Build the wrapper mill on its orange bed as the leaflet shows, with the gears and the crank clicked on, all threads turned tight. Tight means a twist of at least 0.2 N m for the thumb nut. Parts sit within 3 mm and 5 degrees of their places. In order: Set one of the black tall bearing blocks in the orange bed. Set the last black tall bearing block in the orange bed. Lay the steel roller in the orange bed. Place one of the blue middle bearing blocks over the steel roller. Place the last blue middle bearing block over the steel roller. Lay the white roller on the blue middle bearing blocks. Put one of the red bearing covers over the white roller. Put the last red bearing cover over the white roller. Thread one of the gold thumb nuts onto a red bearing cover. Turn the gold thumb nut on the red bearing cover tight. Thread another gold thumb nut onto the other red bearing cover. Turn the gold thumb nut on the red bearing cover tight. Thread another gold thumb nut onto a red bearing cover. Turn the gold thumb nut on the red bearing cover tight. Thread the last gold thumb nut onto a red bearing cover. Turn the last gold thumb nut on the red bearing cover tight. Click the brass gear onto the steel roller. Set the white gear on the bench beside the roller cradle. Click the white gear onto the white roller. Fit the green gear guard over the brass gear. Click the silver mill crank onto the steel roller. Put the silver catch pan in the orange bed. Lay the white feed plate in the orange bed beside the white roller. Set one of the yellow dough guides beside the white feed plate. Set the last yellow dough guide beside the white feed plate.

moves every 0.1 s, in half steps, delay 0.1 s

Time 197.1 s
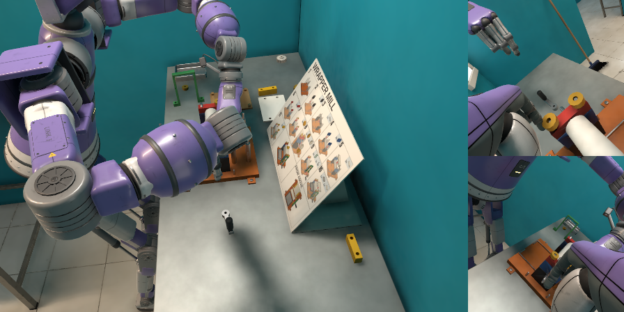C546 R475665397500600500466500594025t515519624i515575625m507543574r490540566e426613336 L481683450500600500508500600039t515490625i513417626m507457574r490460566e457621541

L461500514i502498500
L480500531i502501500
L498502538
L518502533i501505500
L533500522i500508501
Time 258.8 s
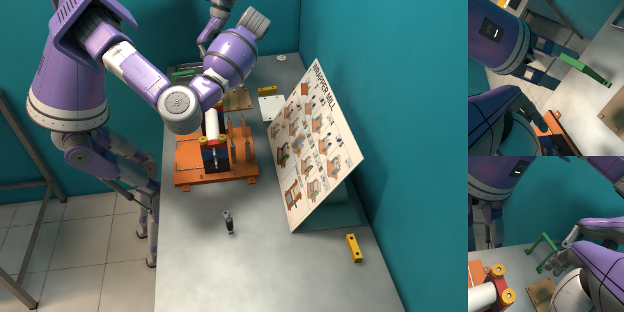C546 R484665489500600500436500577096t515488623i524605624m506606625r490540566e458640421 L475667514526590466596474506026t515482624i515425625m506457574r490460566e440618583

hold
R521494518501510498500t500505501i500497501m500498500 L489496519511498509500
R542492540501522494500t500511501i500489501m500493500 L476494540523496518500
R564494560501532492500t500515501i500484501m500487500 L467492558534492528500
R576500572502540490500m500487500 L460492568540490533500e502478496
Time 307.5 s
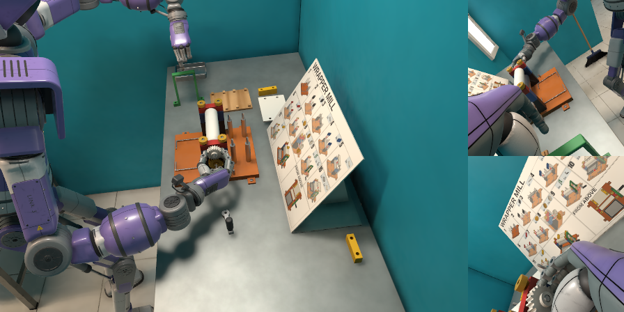C546 R472693436493500600598521507031t513521624i525567625m505568625r490543555e382684359 L441680537500600500482500598022t515479624i515428626m506456575r490460566e369619556

Rt500499500i500502500m500502500 L499538497t500496500i500506500
R500500496t500499500i500502500m500502500 L501530498t500496500i500506500
R501498477t501495500i499505500m500505500r500499502 L500522500t500496500i500506500
R505496454t502492500i499510500m501510500r500499505 L500514500t500496500i501507500
R506492440492500499500t502494500i499508500r500499505 Lt500495500i501507500
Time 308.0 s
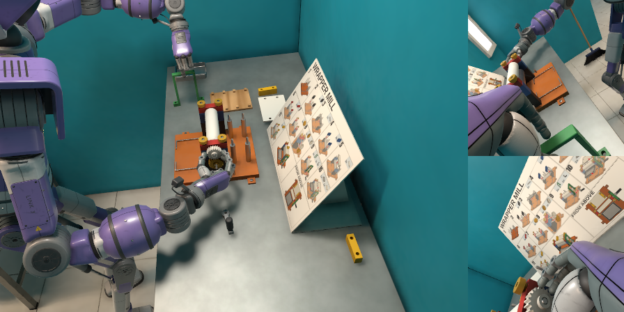C546 R472693432493500600598521507041t513517624i525572625m504573625r490543557e382683358 L441688537500600500482500598012t515474624i515437626m506456575r490460566e370623555

R506486440480498496500t501498500m502504500r500499505 L500502500t500495500i501507500
R506478450460494492500t501501500r500499505 Lt499495500i500507500
R510474463446492490500r500499505 Lt500495499i501506498m500500499
R509472473439492489500r500499503 Lt501485495i503516493m500500497r500500498
R506474476439492489500e552410429 L500502500t503474490i505525487r500500497
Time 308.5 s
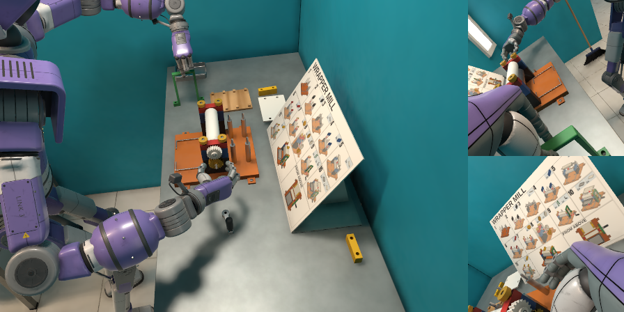C546 R474689419490537592599516505050t515514624i524579625m506579625r490541565e389666337 L441688537500600500482500598005t515470625i517444626m506456574r490460565e370624555

R506476476438492487500e547428453 Lt503472488i505527486m500500497r500500497
R506480476438492488500e545444471 Lt504471488i505528486m500500497r500500497
R508486477438492488500e550448480 Lm500500497r500500497
R509492478436492488500 Lt504472489m500500497r500500497
R507514479438492488500 Lm500500497r500499497
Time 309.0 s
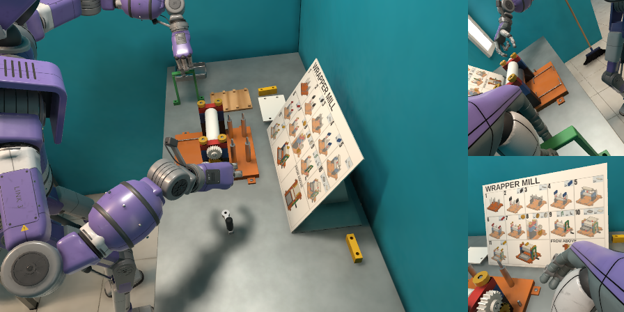C546 R476686412490578562600508505050t515514624i524579625m506579625r490540566e399652329 L441688537500600500482500598003t515469624i516444626m506456569r490460561e370624555

R507532479438492487500
R505554478440492487500 Lm500500497r500499498
R505566478442494488500
R505568483450494489500 Lm500500497r500499498
R502558490464496493500
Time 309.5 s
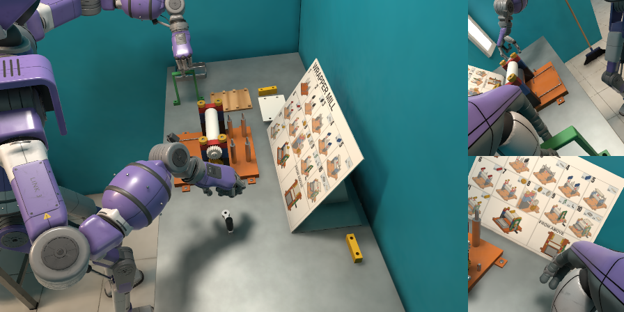C546 R477698405498599513600501508050t515514624i524579625m506579625r490540566e412647331 L441688537500600500482500598004t515469624i516444626m506456565r490458557e370624555

R500536496479498498500
Lm500499499r500499499
hold
R500500500
L500496500
L501480498
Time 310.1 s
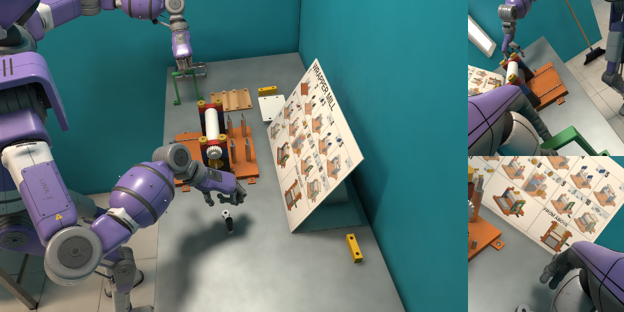C546 R478705403500600500600500510050t515514624i524579625m506579625r490540566e414653335 L441688537500600500482500598004t515469624i516444626m506455563r490457555e370624555

L503458493
L507434475e503466503
L513416455e508458501
L520406439e512456497
L521406431499502502500e521460492
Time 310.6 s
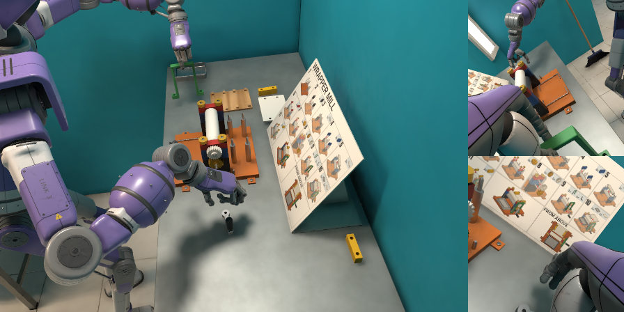C546 R478705403500600500600500510050t515514624i524579625m506579625r490540566e414653335 L443676532500600500482500598004t515469624i516444626m506455563r490457555e370618555

L523408425e530460487
L523420421e529462484
L526426413
L527440407
L529454402498502499500
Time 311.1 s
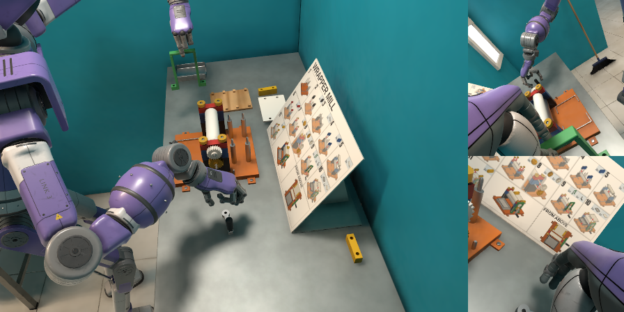C546 R478705403500600500600500510050t515514624i524579625m506579625r490540566e414653335 L449653512499600500483500599004t515469624i516444626m506455563r490457555e377607552

L532466396e553478464
L534476391e558476455
L535484384500502500500e562478446
L536486381e563484440
L536490381e563488434
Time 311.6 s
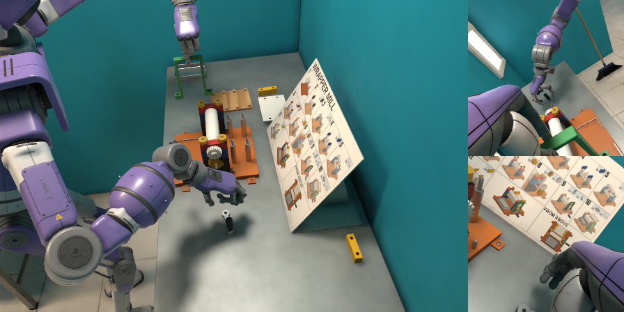C546 R478704403500600500600500510050t515514624i524579625m506579625r490540566e414653335 L458644481499600500485500599004t515469624i516444626m506455563r490457555e395601538

L535492382498502499500e559490429
L535492382e558488421
L535496384e557492413
L535500384e549498412
L532506396e543506414
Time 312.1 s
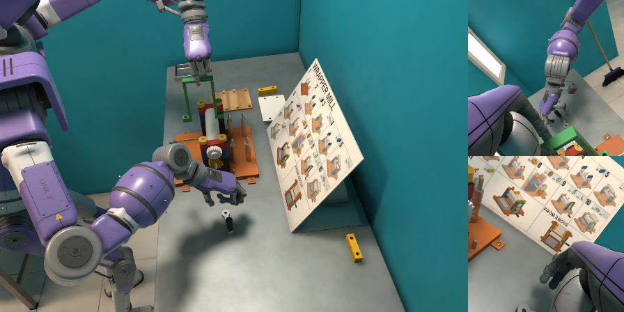C546 R478705403500600500600500510050t515514624i524579625m506579625r490540566e414653335 L466643453499600499486500599004t515469624i516444626m506455563r490457555e407599521

L527518412498502499500e533510423
L517540446
L508562477
L501578498e507558505
L498584504t505472489
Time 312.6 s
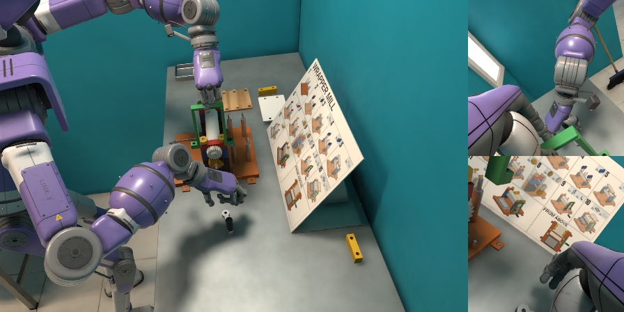C546 R478705403500600500600500510050t515514624i524579625m506579625r490540566e414653335 L472650434499600499487501599004t515469624i516444626m506455563r490457555e415603505

L500584504
L500584504
L498574504
L498562504e500546500
L501536503e498530499
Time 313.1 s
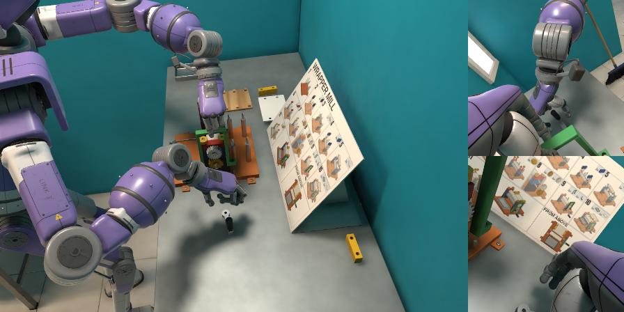C546 R478705403500600500600500510050t515514624i524579625m506579625r490540566e414653335 L472674435499600499487501599004t516469624i516444626m506455563r490457555e415620506

Le500512500
hold
hold
hold
L499502502502502501500
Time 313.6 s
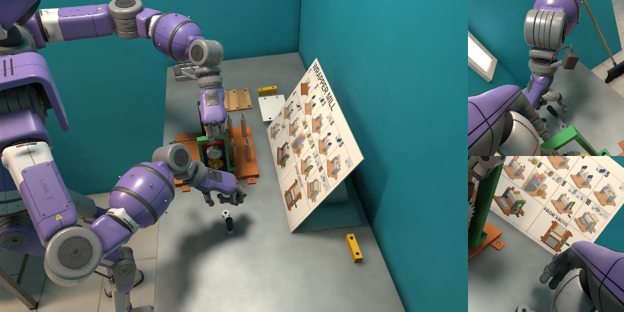C546 R478705403500600500600500510050t515514624i524579625m506579625r490540566e414653335 L472677435499600499487501599004t516469624i516444626m506455563r490457555e415621506

L499504506504504502500
L500506504502504501500
L499506502
L500506500
L499508502
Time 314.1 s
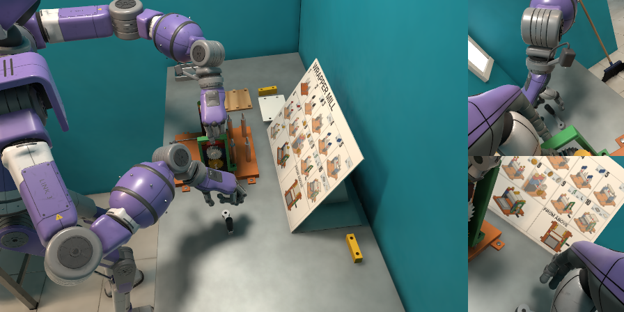C546 R478705403500600500600500510050t515514624i524579625m506579625r490540566e414653335 L472678436499600500489500599004t516469624i516444626m506455563r490457555e415622506

L500508500
L500508500
L500508500
L500510500
L500510500
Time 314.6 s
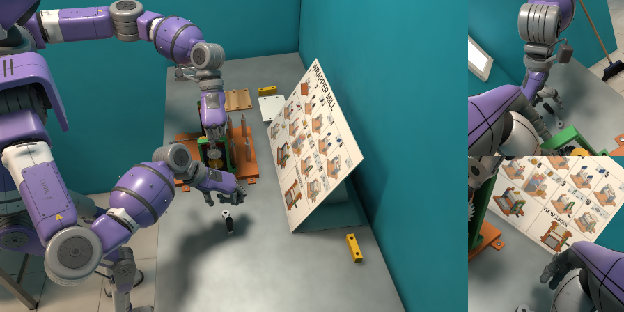C546 R478705403500600500600500510050t515514624i524579625m506579625r490540566e414653335 L472680436499600500489500599004t516469624i516444626m506455563r490457555e415624505

L500510500
L500512500
L500512500
L500512500
L500510500
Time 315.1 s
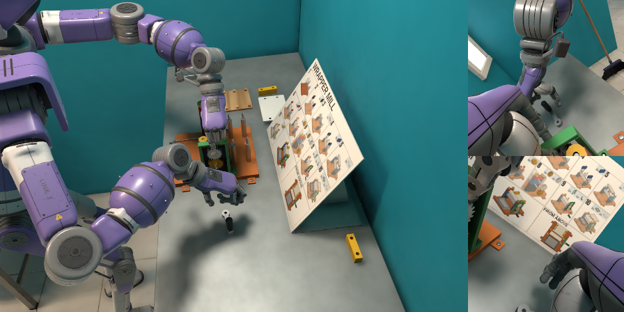C546 R478705403500600500600500510050t515514624i524579625m506579625r490540566e414653335 L472683436499600500489500599004t516469624i516444626m506455563r490457555e415625505

hold
hold
R501518503500498500500t500503500i499497500m500497500 Lt503478493i504521491
R501536503t500505500i499495500m500495500 Lt501492498i501507497
R498546504t500505500i500495500m500495500 L500498500t500501500i500499500
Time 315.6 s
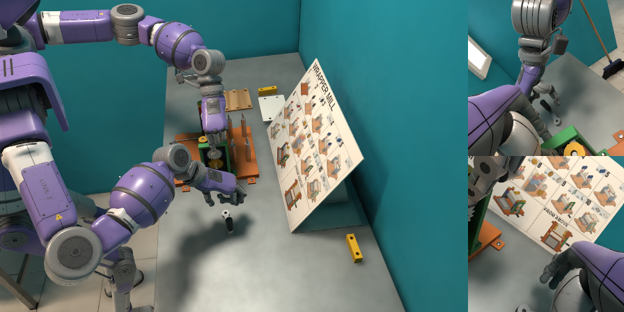C546 R478706403500600500599500510049t515514624i524578625m506579625r490540566e414654336 L472684436499600500489500599004t516469624i516444626m506455563r490457555e415626505

R498548504501498498500t500504500i500495500m500495500 Lt500501500i500499500
R501542503t500504500i500495500m500495500 Lt500502500i500499500
R500538500t500504500i500495500m500495500 L500496500t501502500i500498500
R500526500t500504500i500495500m500495500 L502482501t500505499i499493499m500500502r500501502
R499516502t500504500i500495500m500495500 L499466506500498500500t500505500i499491500m500499504r500501505
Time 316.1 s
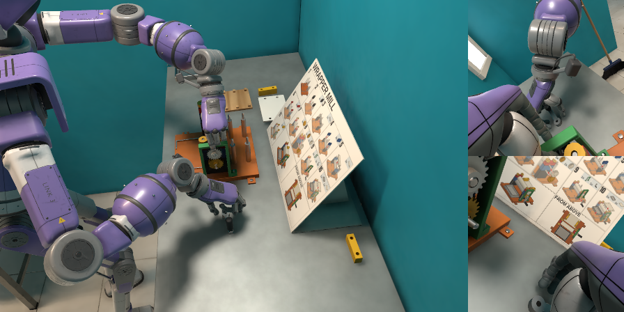C546 R478718404500600500599500512032t515522624i524569625m506570625r490540566e410660339 L472683436499600500489500599009t516472624i516441626m506455563r490457555e415625505

R500508500t500504500i500495500m500495500 L493456527500492500500t499502500i499493500m500501506r500501505
Rt500504500i500495500m500495500 L488456554500484500500t500499500m500501503r500501505e479464563
Rt500504500i500495500m500495500 L483464584500476500500t500498500m500502505r500501505e465462587
Rt500505500i500495500m500495500 L477476603500470500500r500501505
Rt500505500i500495500m500495500 L474486611500466500500m500501504r500501503
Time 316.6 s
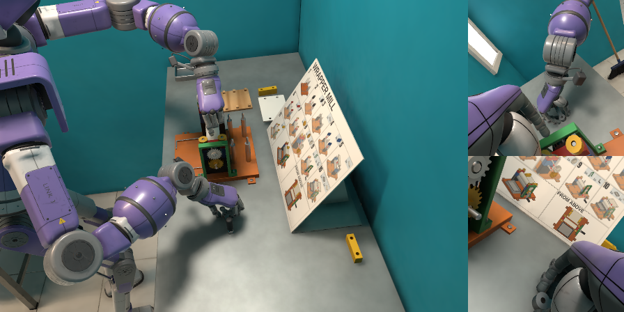C546 R478719404500600501599500512020t515527624i524562625m506562625r490540566e410661339 L470674447499600500478500598015t515475624i515433626m507456569r490459563e411618517

Rt500505500i500494500m500495500 L476490612500466500500
Rt500505499i500498499m500498499 L476494612502466501500m500500502e431480579
Rt501514496i499494498m500494497r500500498 L474500615502466501500e427480573
Rt502523492i498491496m499491495r500500497 L476506612500468500500e429488563
Rt502525491i497489495m499489494r500500497 L476516612499468502500m499499501e427498558
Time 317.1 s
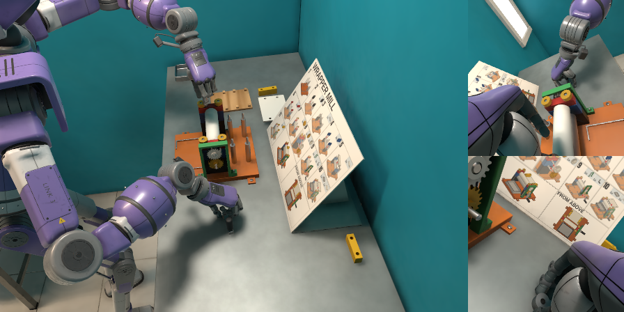C546 R478719404500600501599500512014t515529625i524558626m507559626r490540564e410661339 L462672479500600500447500585014t515474624i515433626m507457574r490460566e390613544

Rt502525491i497487495m499487494r500500497 L475520613499466502500e426502551
Rr500500497 L476522612502466501500e427504543
Rr500500497 L475524613502466501500e427504538
Rr500501497 L473526613500466500500e429506533
L475524613500466500500e434508528
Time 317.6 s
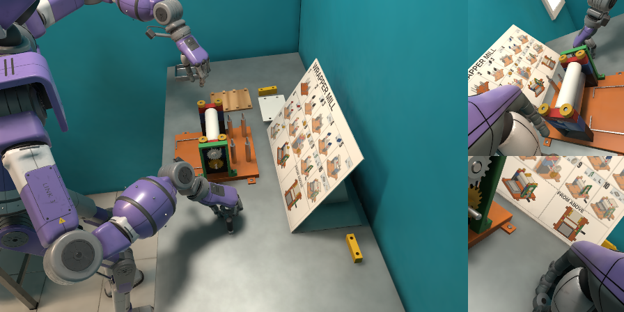C546 R478719404500600501599500512013t516530624i523558625m506559625r490540560e410661339 L456677508499600500424500565015t515474624i515432626m506457574r490460566e371614555

Rr500501498 L475524613502466501500e436508522
L477528610502468501500e447510516
Rr500501498 L477530610501468498500e453508513
L475536609500468500500
L476536607502468501500
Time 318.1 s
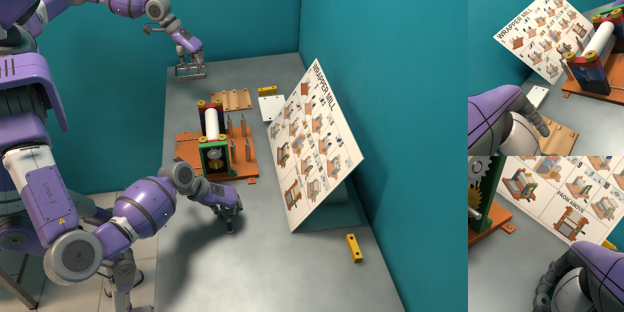C546 R478719404500600501599500512013t516530624i523558625m506559625r490542557e410661339 L450683535500600500409500542015t515474624i515432626m506457574r490460566e359616559

L477540603502468501500
L479544604501468498500
L477548603501468498500
L478550602503470499500e494516499
L478552602502470501500e501518498
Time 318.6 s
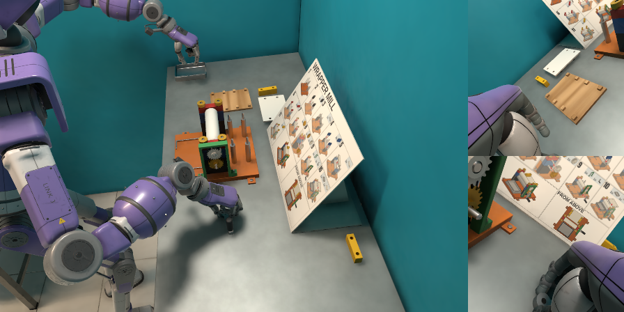C546 R478719404500600501599500512013t516530624i523558625m506559625r490542556e410661339 L444694562500600500401500515015t515474624i515432626m506457574r490460566e351621560

L481550590500474500500e508522497
L484544574500478500500
L489532556503482499500
L494518528
L498506510
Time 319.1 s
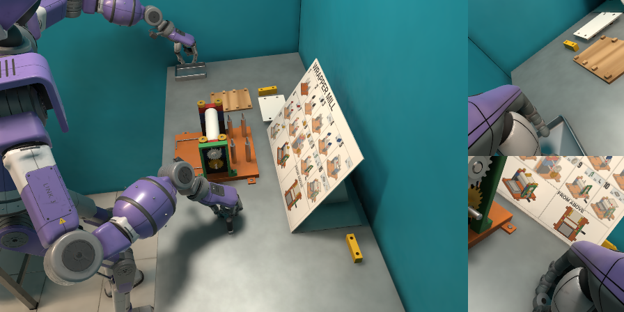C546 R478719404500600501599500512013t516530624i523558625m506559625r490542556e410661339 L439706584500600500400500492015t515474624i515432626m506457574r490460566e353626559

hold
hold
Rt501524491r500501500
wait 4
Lt500502501i500497500m500500501
Lt499516502i500480499m500496512r500500506
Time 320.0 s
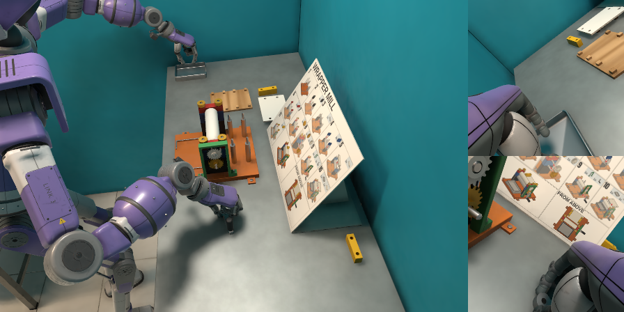C546 R478719404500600501599500512013t515530624i523558625m506559625r490543556e410661339 L439707585500600501400500491015t515474624i515432626m506457574r490460566e353627559

Lt499537498i500461494m498476533r498491529
Lt500551487i502452487m497436537r496453548
Lt500544482i506463485m499422519r494424536
Lt499526484i506476487m500444501r498423507
Lt500511490m501472492r502459492
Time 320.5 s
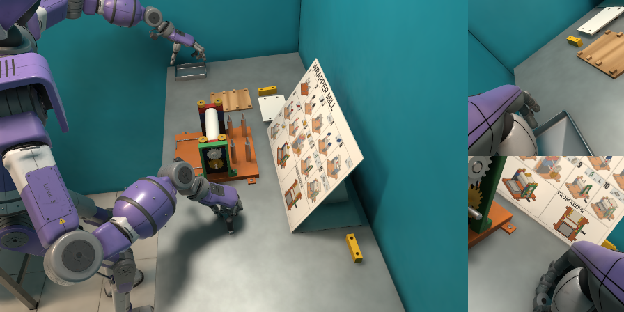C546 R478719404500600501599500512013t515530624i523558625m506559625r490543556e410661339 L439707585500600501400500491096t515526616i517382615m503398617r486417616e353627559

Lm500490495r503481491
Lr502492495
R500490500 Lm500498499
R500470500502500501500 Lr500498499
R501448503509502504500
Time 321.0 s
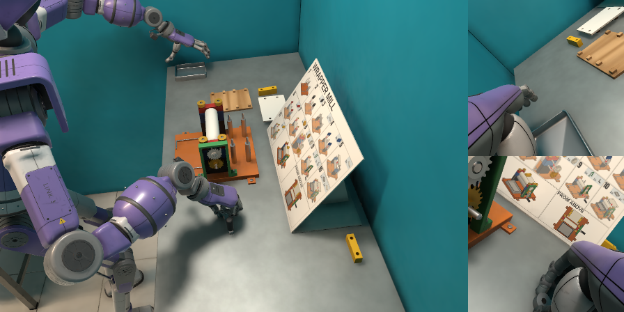C546 R478718404500600501599500512013t515531624i523558625m506559626r490543556e411660338 L439707585500600501400500491096t515536606i521371608m504370608r488369604e353627559

R500430504523506508500
R498424506536510511500e502440464
R497424507548512516500e494434458
R498438510556512517500e483448464
R498462510557512518500e469478476 L501502498
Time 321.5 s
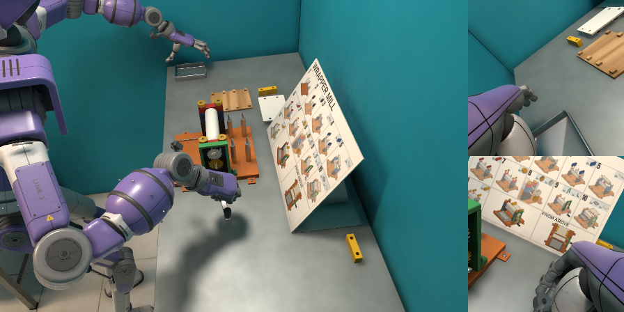C546 R477700407492595530600507505013t515531624i523558625m506559626r490543556e410646330 L439707585500600501400500491096t515536606i521371607m504369608r488369605e353627559

R496484509557514518500e462502486
R496502509557514518500
R495514511557514518500
R495514511557514518500
R494518513559514519500e462548516
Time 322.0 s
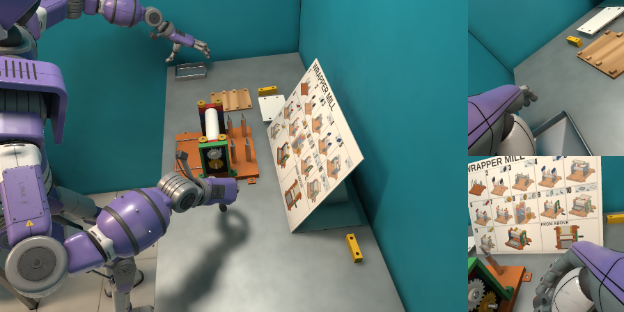C546 R476697411485565575598522501013t514531624i523558625m506559626r490543556e401650328 L439707585500600501400500491096t515536606i521371607m504369608r488369605e353627559

R494518513557514518500e455572535
R494522515559514519500
R493522517557514518500
R493522521550512515500
R493520527540508513500
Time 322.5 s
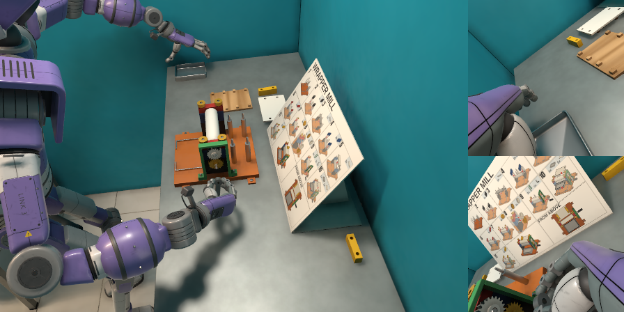C546 R475700415488522597593535504013t514531624i523558625m506559626r490543556e390667338 L439707585500600501400500491096t515536606i521371607m504369608r488369605e353627559

R494514534525506508500
R494512543513504506500
R497508538
hold
R498500504
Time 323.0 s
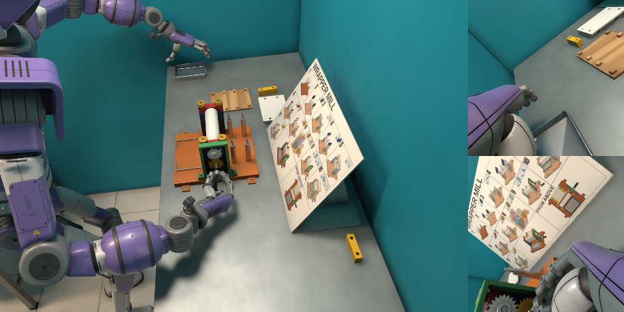C546 R473703424492500600591541507013t514531624i523558625m506559626r490543556e386678350 L439707585500600501400500491096t515536606i521371607m504369608r488369605e353627559

hold
hold
R499500502498498499500
R497500503492498499500
R496498505490498498500
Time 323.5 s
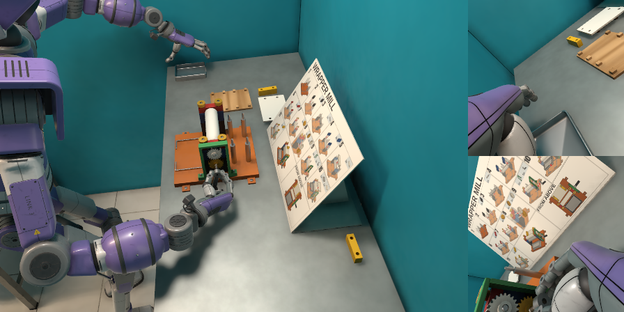C546 R473703425492501600591541507013t514531624i523558625m506559626r490543556e386677349 L439707585500600501400500491096t515536606i521371607m504369608r488369605e353627559

R497498507
R499500508
R501500509t503524492i498489496m499486493
R501500509
R499500506
